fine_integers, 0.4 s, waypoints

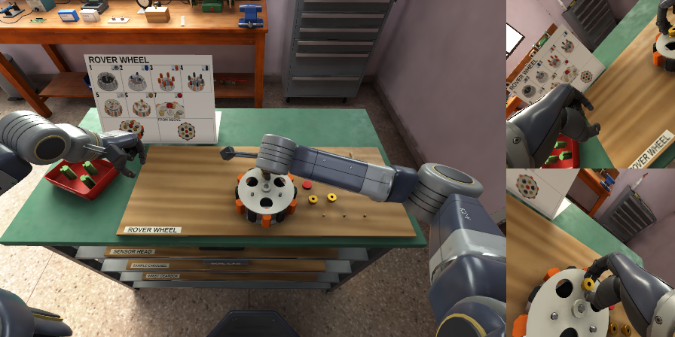R 518 -36 94, 0 0 -100, 100 -9 0, 18, tips 9 30 124, 24 63 125, 6 63 125, -10 41 57, -22 42 52. L 475 298 173, 0 0 -100, -96 26 0, 17, tips 15 -25 124, 15 -69 126, 6 -43 74, -10 -40 66, -21 -39 59. Base. Head 0 52. Camera 109 2 637, 61 0 -79, 0 -100 0
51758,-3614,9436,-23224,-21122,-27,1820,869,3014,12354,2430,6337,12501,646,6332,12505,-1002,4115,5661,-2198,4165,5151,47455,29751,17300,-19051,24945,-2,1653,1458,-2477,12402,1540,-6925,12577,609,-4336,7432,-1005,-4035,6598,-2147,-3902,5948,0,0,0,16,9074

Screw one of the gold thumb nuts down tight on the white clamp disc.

51692,-3627,9478,-22930,-21456,6,3089,1113,2343,12342,2388,7068,12506,655,6983,12505,-974,4066,5989,-2114,4050,5441,47422,29718,17325,-19047,24938,9,1675,1448,-2490,12401,1528,-6898,12571,600,-4350,7458,-1010,-4054,6601,-2126,-3915,5999,-2,-6,3,28,9068
